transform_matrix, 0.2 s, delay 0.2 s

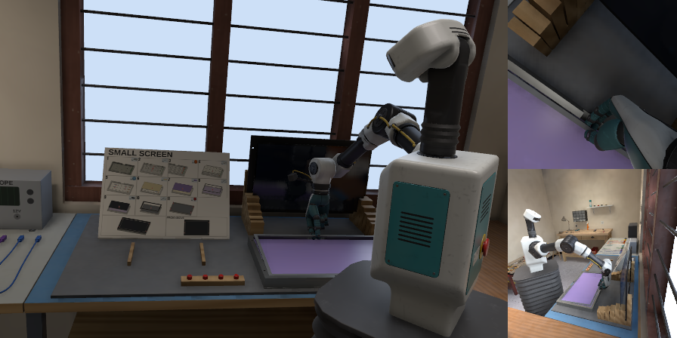R 431 -426 874, -53 50 -68, 49 -47 -73, 2, tips 15 40 125, 24 56 126, 7 56 127, -10 43 56, -22 42 51. Base. Camera -171 829 1433, 56 -79 -25, -80 -59 8
matrix: 0.691 0.490 -0.531 0.431 0.723 -0.473 0.503 -0.426 -0.005 -0.732 -0.682 0.874; gripper: 0.002; thumb: 0.015 0.040 0.125; index: 0.024 0.056 0.126; middle: 0.007 0.056 0.127; ring: -0.010 0.043 0.056; little: -0.022 0.042 0.051
base: 0.000 0.000 0.000

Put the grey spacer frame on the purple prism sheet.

matrix: 0.692 0.582 -0.427 0.427 0.722 -0.562 0.403 -0.425 -0.006 -0.587 -0.809 0.875; gripper: 0.024; thumb: 0.015 0.027 0.124; index: 0.024 0.069 0.126; middle: 0.007 0.068 0.126; ring: -0.010 0.043 0.059; little: -0.021 0.041 0.054
